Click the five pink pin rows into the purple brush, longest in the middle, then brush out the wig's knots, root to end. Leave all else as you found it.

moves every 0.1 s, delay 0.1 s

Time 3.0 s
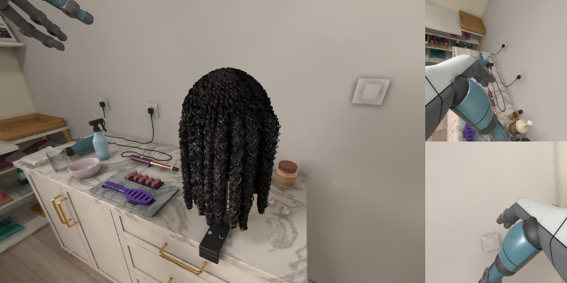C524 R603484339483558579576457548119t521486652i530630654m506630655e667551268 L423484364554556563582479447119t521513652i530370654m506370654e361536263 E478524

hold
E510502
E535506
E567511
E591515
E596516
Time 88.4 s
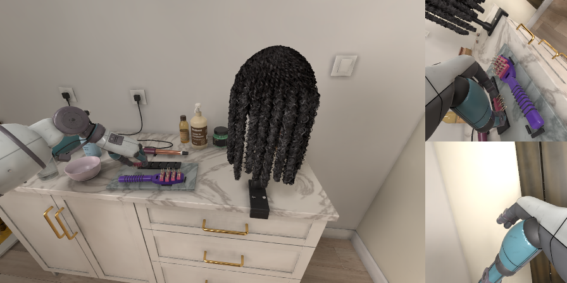C528 R643482279521558578590457508119t521486652i530630654m506630655e667549186 L427601392504589545400504501018t522468653i523414655m509445579e346574277 E506529

L503499500490489489500
L502499499490488489500i501507499
L502499499490488488500i500506499
L502499499490487488500
L503500499490487489500
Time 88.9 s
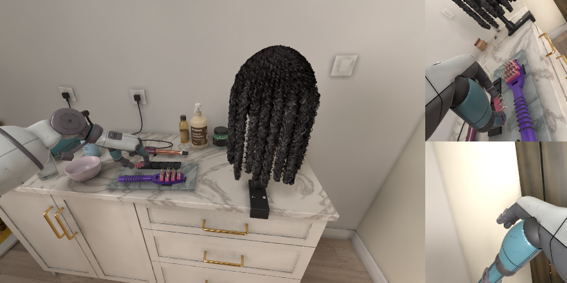C528 R643482279521558578590457508119t521486652i530630654m506630655e667549186 L429601391514594530405521478018t522469653i522415655m509445579e345575276 E506529

L503500499490488489500
L503499499490488488500t501492499i501508499m500499500
L502500499490488488500t501491498i501509498
L502500499490488489500t501495499i501506499
L502500499490488489500t501493499i501507499e495497493
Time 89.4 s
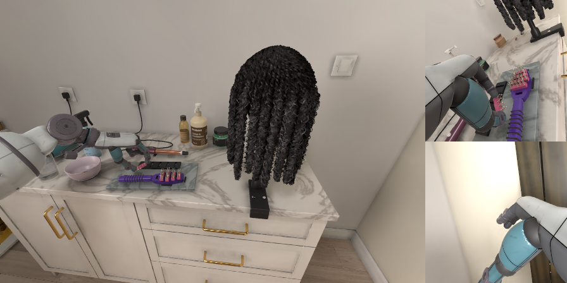C528 R643482279521558578590457508119t521486652i530630654m506630655e667549186 L431601390528595516418532453018t522468653i522415655m509444579e344576273 E506529

L502500499490487489500t501491498i501508498
L502500498490487488500t500490498i501510498
L502500498490488488500t501489498i502511498
L502500498490488488500t501487497i502512497
L502500499490488489500t501489498i501511498m500500499
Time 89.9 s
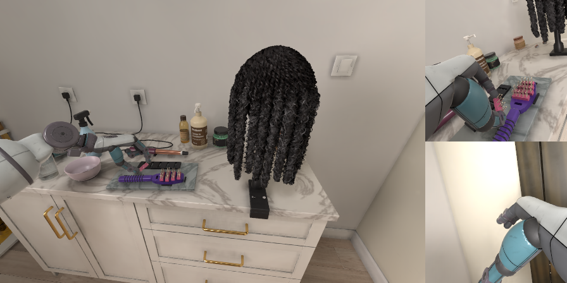C528 R643482279521558578590457508119t521486652i530630654m506630655e667549186 L433600389544590506438535430018t522468653i523415655m509444579e342575269 E506529

L502501498490488489500t501491498i501509498
L503500498490488489500t501489498i501511498
L503500498490487488500t501487497i502512497
L502501498490487488500i502513497
L502502497490488489500
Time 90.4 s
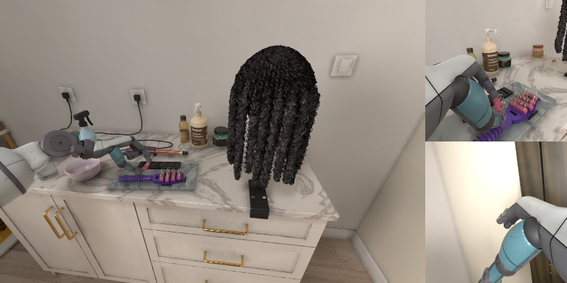C528 R643482279521558578590457508119t521486652i530630654m506630655e667549186 L435600388560580502463530412018t522468653i523415655m509444578e339574265 E506529

L503500497490488489500
L502500498490488489500
L502501498490487488500
L503502497490487489500
L503501497490488489500e494489493
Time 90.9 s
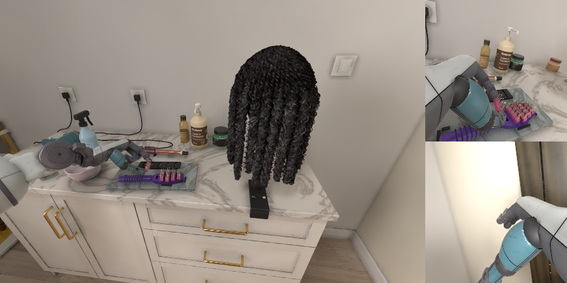C528 R643482279521558578590457508119t521486652i530630654m506630655e667549186 L437600387575566503489517402018t522468653i523415655m509444578e336572261 E506529

L503500497490488489500t501489498i501511498
L504504497491489489500t501488497i501512497
L505508497492491491500t501492498i501508498
L506514498495494495500t501493499i501506499
L508516499t501495499i501505499
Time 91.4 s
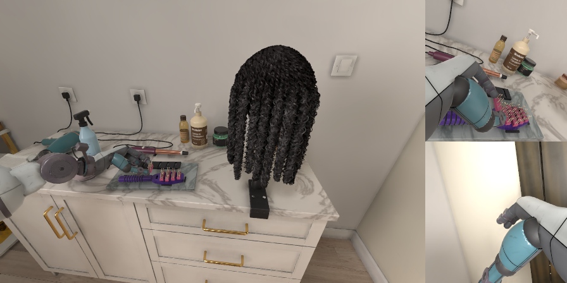C528 R643482279521558578590457508119t521486652i530630654m506630655e667549186 L439602386584553508509501400018t522469653i523415655m509444578e334568258 E506529

L508517499m500500501
L506514500500500500500
L503508500i500505499
hold
hold
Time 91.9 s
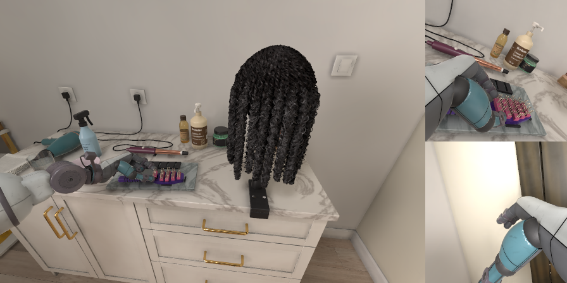C528 R643482279521559578590457508119t521486652i530630654m506630655e667549186 L442608385584553509510500401019t522469653i523415655m509444579e335571259 E506529

hold
L500500500500500499500
L501501501
L501501501500501498500
L502501501
L502501501500501498500
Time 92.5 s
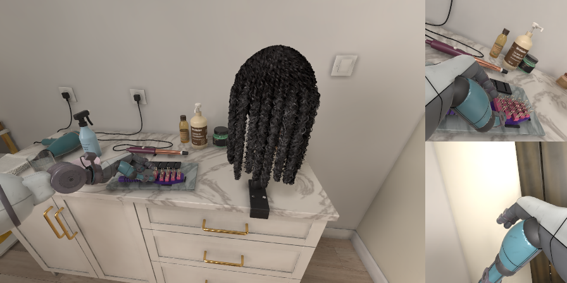C528 R643482279521558578590457508119t521486652i530630654m506630655e667549186 L442608385585551508510500400019t522469653i522415655m509444579e336572259 E506529

L502500501
L501500501500500499500
hold
L499501500
L499502500
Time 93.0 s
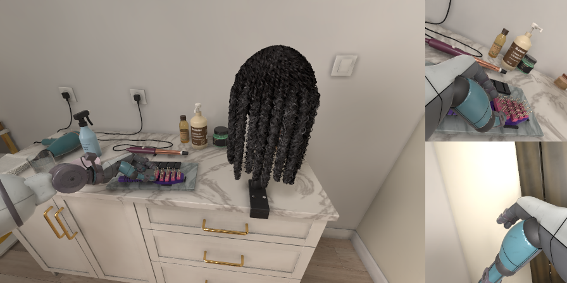C528 R643482279521558578590457508119t521486652i530630654m506630655e667549186 L443608386586550508509500400019t522469653i522415655m509444579e336573259 E506529

L500503500
L500504500
L500504500
L500503500
hold
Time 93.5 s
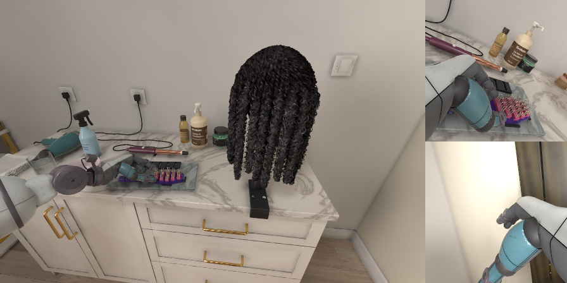C528 R643482279521558578590457508119t521486652i530630654m506630655e667549186 L443610386586550508509500400019t522469653i522415655m509444579e336573259 E506529

hold
hold
Lt500497500i500503500
Lt499500500i500501500
Lt500501500i500499500
hold
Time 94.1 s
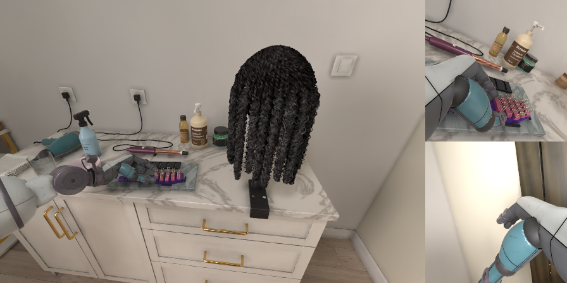C528 R643482279521558578590457508119t521486652i530630654m506630655e667549186 L443610386586550508509500400020t522470653i522414655m509444579e336574259 E506529

Lt500501500i500499500
Lt500501500i500499500
Lt500505500i499495500m500500501
Lm500501506
Lm500502509
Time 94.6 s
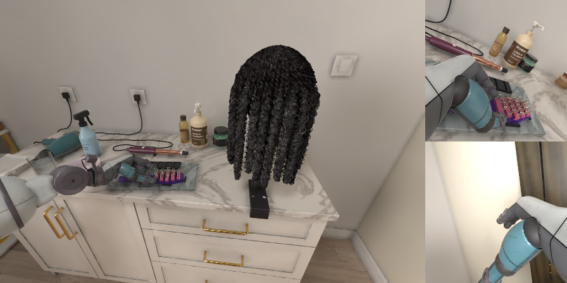C528 R643482279521558578590457508119t521486652i530630654m506630655e667549186 L443610386586550508509500400024t522472653i522411655m509444579e336573259 E506529

Lm500501509
Lm500500507
hold
L499496500m500500503
L498489500
